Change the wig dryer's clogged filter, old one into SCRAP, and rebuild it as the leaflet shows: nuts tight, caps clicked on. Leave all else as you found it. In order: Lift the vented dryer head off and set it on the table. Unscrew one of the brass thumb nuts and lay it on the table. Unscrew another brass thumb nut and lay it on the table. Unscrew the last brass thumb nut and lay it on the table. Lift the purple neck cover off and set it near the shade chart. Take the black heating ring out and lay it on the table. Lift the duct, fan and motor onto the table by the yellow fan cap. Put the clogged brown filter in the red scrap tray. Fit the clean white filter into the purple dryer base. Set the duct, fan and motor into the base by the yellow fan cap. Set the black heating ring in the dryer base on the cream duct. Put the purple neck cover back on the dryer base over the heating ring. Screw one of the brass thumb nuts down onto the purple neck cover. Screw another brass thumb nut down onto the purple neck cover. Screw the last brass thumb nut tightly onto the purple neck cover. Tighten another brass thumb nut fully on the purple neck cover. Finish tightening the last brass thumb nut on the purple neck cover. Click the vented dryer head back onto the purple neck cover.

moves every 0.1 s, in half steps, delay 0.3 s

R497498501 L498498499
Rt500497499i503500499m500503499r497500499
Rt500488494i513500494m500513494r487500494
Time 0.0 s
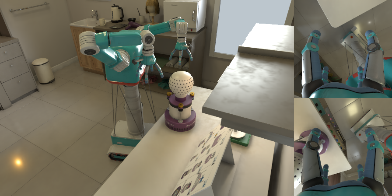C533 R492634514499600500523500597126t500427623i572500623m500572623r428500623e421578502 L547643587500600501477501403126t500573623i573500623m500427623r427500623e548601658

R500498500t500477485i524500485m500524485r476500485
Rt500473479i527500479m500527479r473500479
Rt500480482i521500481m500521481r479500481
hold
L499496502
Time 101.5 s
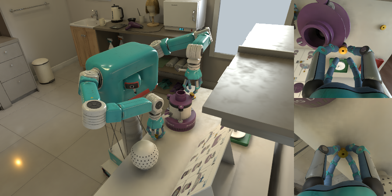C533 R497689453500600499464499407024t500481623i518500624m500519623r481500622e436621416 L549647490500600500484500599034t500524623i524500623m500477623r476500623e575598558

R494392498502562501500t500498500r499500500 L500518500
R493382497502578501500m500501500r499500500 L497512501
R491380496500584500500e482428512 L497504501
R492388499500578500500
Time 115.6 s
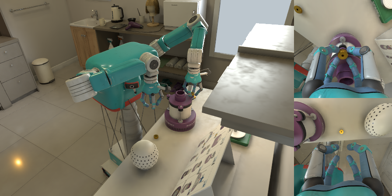C533 R494640451500600499401500485031t500477623i522500624m500522623r478500623e429593421 L549652490499600500574500433031t500522622i522500623m500478623r478500623e567581559

L497498503499614497500e512520498
L499498502499614497500
L499498502500614500500
L499498502500614500500
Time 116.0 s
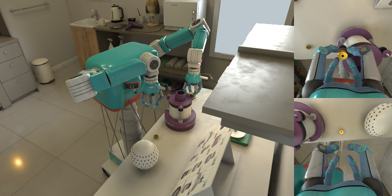C533 R494640451500600499401500485031t500477623i522500624m500522623r478500623e429593421 L549652490499600501498501400032t500523623i522500623m500477623r477500623e570586559

L499498502501612498500e507516498
L499498502501612498500
L497496501500614500500
L497498501500614500500
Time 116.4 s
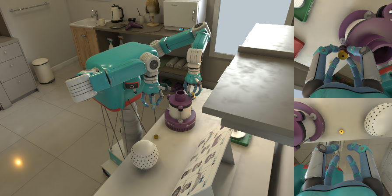C533 R494640451500600499401500485031t500477623i522500624m500522623r478500623e429593421 L549652490500600501424500435032t500523623i522500623m500477623r477500623e573591558

L499498502499614497500e506514500
L499498502499614497500
L499496502500614500500
L499498502500614500500
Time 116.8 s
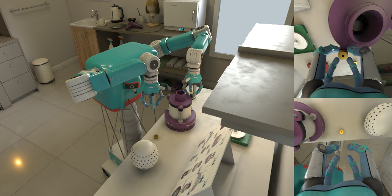C533 R494640451500600499401500485031t500477623i522500624m500522623r478500623e429593421 L549652490500600501401500515032t500523623i522500623m500477623r477500623e574595558

L500498500501614498500
L497498501501608498500e503514497
L497496501500568500500
L497496503500524500500i501500501
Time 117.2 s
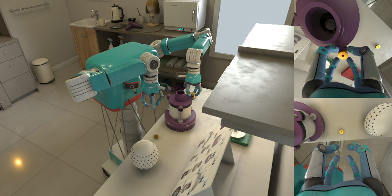C533 R494640451500600499401500485031t500477623i522500624m500522623r478500623e429593421 L549652490501600500445500584032t500523623i522500623m500477623r477500623e576599558

hold
hold
L498498499500498500500t500495500i496500500m500503501r505500500
L498498499500496500500i494500500m500504501r506500500
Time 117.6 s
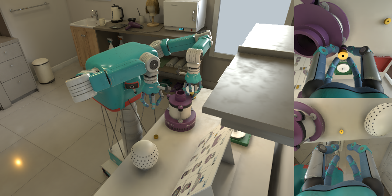C533 R494640451500600499401500485031t500477623i522500624m500522623r478500623e429593421 L549652490501600500484500599032t500523623i523500623m500477623r477500623e576600558

L497498501500490500500t500494500i494500500m500505500r506500500
L499496502500484500500t500494500i494500500m500506500r506500500
L499496502500472500500t500500499m500506499r502500499
L499498502500452500500t500497499i496500499m500502499r504500499
L497498501500424500500t500492496i489500494m500509495r511500495
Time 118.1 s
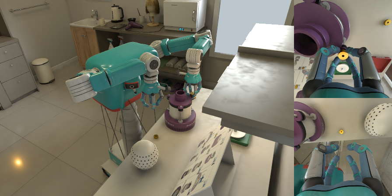C533 R494640451500600499401500485031t500477623i522500624m500522623r478500623e429593421 L549652490501600500478500598024t500518624i518500624m500481624r482500624e576600558

L499498502500400500500t500486494i482500490m500516492r518500491e493478502
L499496502500390500500i481500490m500517491r519500490
L499496502500386500500t500487493m500517491
L498496499499386502500i481500490
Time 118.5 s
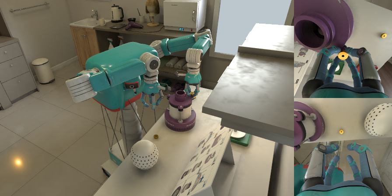C533 R494640451500600499401500485031t500477623i522500624m500522623r478500623e429593421 L549652490501600500438500579021t500517623i517500624m500483623r483500624e575597558

L497496501499386502500m500517491r519500490
L499496502500386500500t500487493i481500489r519500489e490476503
L497496501500388500500i480500489m500518490
L497494501500386500500r520500489
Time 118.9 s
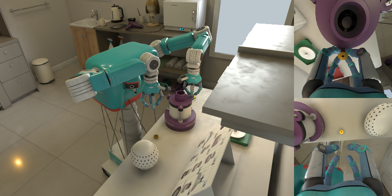C533 R494640451500600499401500485031t500477623i522500624m500522623r478500623e429593421 L549652490500600501400500505019t500516623i516500623m500483623r484500623e574594558

L497494501500386500500t500486493m500519490
L497496501500386500500i479500488
L497494501499388502500e488474504
L497494501499388502500
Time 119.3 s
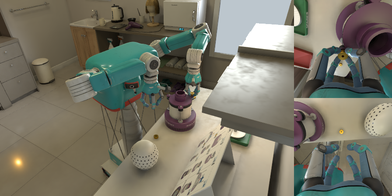C533 R494640451500600499401500485031t500477623i522500624m500522623r478500623e429593421 L549652490500600501430501428019t500516623i516500623m500484623r484500623e572589558

L497494501500386500500
L497494501500386500500
L497496501500386500500e481472499
L496494500500386500500
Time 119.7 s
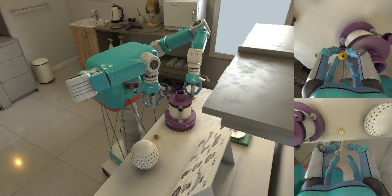C533 R494640451500600499401500485031t500477623i522500624m500522623r478500623e429593421 L549652490499600501507501400019t500516623i516500623m500484623r484500623e569584559

L496494500500386500500
L496494500499384502500
L496494500499386502500
L496494500499388502500e472470495
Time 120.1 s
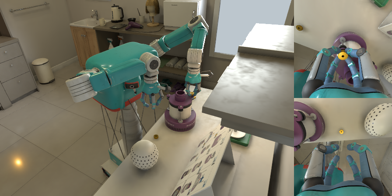C533 R494640451500600499401500485031t500477623i522500624m500522623r478500623e429593421 L549652490500600500580500439019t500516623i516500623m500484623r484500623e565579559

L496494500500386500500
L496494500500386500500
L496494499499394502500
L496494499499434502500
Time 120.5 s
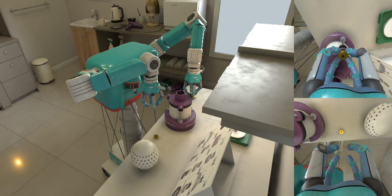C533 R494640451500600499401500485031t500477623i522500624m500522623r478500623e429593421 L549652490500600499598500520019t500516623i516500623m500484623r484500623e560573558

L496494500500476500500
hold
hold
L496494499500508500500t500489495i484501492m500514493r516501492
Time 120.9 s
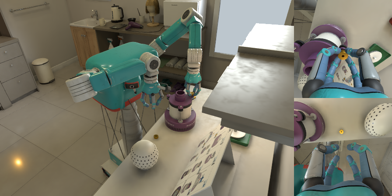C533 R494640451500600499401500485031t500477623i522500624m500522623r478500623e429593421 L549652490500600499568500573019t500516623i516500623m500484623r484500623e556569557

L496496499500516500500t500496499i494500498m500505498r506500498
L496496500498532499500t500501500i501500500m500499500r499500500
L496496500498552499500t500502500i502500500m500498500r498500500
L498496499500580500500t500503499i503500499m500497500r497500499
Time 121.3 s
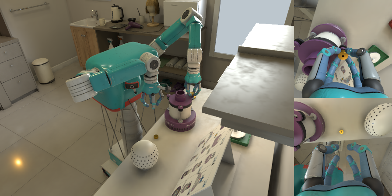C533 R494640451500600499401500485031t500477623i522500624m500522623r478500623e429593421 L549652490500600500570500571020t500517624i516500623m500484623r484500623e556570557

L500498500500604500500t500503499i504500499m500495500r496500499
L499498502500612500500t500503499i505500500r496500500
L499498502501614498500i504500500r497500500
L499496502499614497500i502500500m500498500e519522501
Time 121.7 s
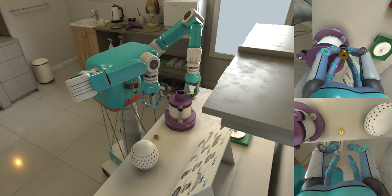C533 R494640451500600499401500485031t500477623i522500624m500522623r478500623e429593421 L549651490500600499595500532026t500521624i519500623m500482623r481500623e561574558

L499498502499614497500
L499498502501614498500
L499498502500614500500
L499496502500612500500
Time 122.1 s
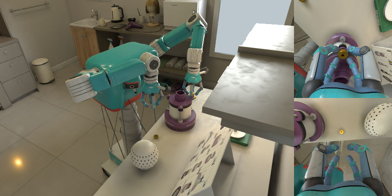C533 R494640451500600499401500485031t500477623i522500624m500522623r478500623e429593421 L549651490499600500586500450032t500523623i523500623m500478623r478500623e566579559

L499498502500614500500e513522499
L497498501499614497500
L497496501499614497500
L499498502500614500500
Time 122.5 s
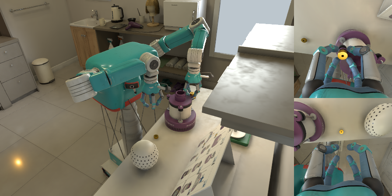C533 R494640451500600499401500485031t500477623i522500624m500522623r478500623e429593421 L549651490499600501519501402032t500523623i523500623m500477623r478500623e570585559

L499498502500614500500
L499498502501614498500e507516498
L499496502499614497500
L497496501500614500500
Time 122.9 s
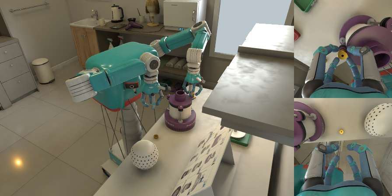C533 R494640451500600499401500485031t500477623i522500624m500522623r478500623e429593421 L549652490499600501438500421032t500523623i523500623m500477623r478500623e573590558

L497498501500614500500
L499498502500612500500
L499498502499614497500e504512500
L499498502499614497500
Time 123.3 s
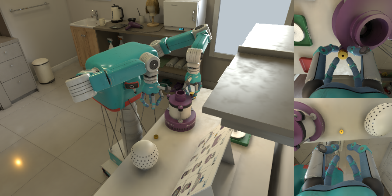C533 R494640451500600499401500485031t500477623i522500624m500522623r478500623e429593421 L549651490500600501400500495032t500523623i523500623m500477623r478500623e574595558

L499496502501614498500
L499498502500614500500
L498498499500606500500
L497498501500568500500
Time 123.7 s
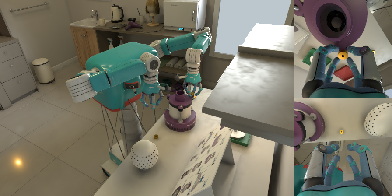C533 R494640451500600499401500485031t500477623i522500624m500522623r478500623e429594421 L549651490501600500430501572032t500523623i523500623m500477623r478500623e575598558

hold
hold
hold
Lt500495500i495500500m500504500r505500500
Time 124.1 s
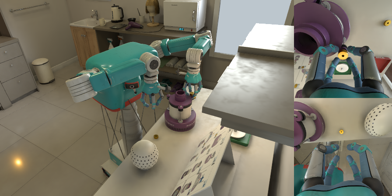C533 R494640451500600499401500485031t500477623i522500624m500522623r478500623e429593421 L549652490500600500484500599032t500523623i523500623m500477623r478500623e576601558

L497496501500496500500
L497496501500490500500t500495500i495500500m500504500r505500500
L499496502500484500500t500495500i495500500m500505500r505500500
L499496502500472500500t500499500i497500500r500500499e497490501
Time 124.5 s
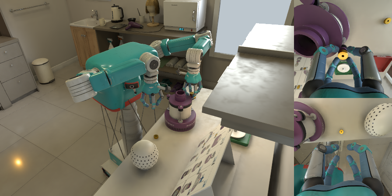C533 R494640451500600499401500485031t500477623i522500624m500522623r478500623e429593421 L549652490500600500483500599027t500520623i520500623m500480623r480500623e576601558

L497498501500452500500t500497498i496500498m500503498r504500498
L498498499500424500500t500492496i488500494m500511495r512500495
L500498500500400500500t500487494i482500490m500517491r519500491
L499496502500390500500t500487493i482500490m500518490r520500490e493480502
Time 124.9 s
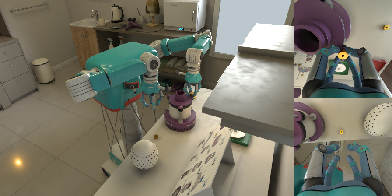C533 R494640451500600499401500485031t500477623i522500624m500522623r478500623e429593421 L549651490500600500462500592023t500518623i518500624m500482623r482500623e576599558

L499496502500386500500r519500490
L499496502499386502500
L499494502499386502500t500488494r518500490
L499494502500386500500m500517491e491478501
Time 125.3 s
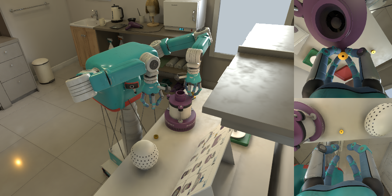C533 R494640451500600499401500485031t500477623i522500624m500522623r478500623e429594421 L549652490501600501407500538019t500516622i516500622m500484622r484500623e575596558

L497496501500386500500
L497496501500386500500e490476503
L497494501500386500500
L497494501500386500500
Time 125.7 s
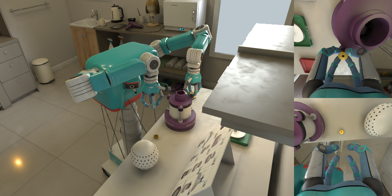C533 R494639451500600499401500485031t500477623i522500624m500522623r478500623e429593421 L549652490500600501411500455019t500516622i516500622m500484622r484500623e573592558

L497496501499386502500e488476504
L497494501499388502500
L497494501500386500500
L497494501500386500500
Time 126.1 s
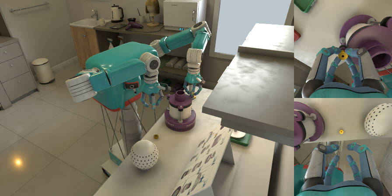C533 R494640451500600499401500485031t500477623i522500624m500522623r478500623e429593421 L549652490499600501475501403019t500516622i516500622m500484622r484500622e571587558

L496494500500386500500
L496494500500386500500e480470501
L496494500499386502500
L496494500499386502500
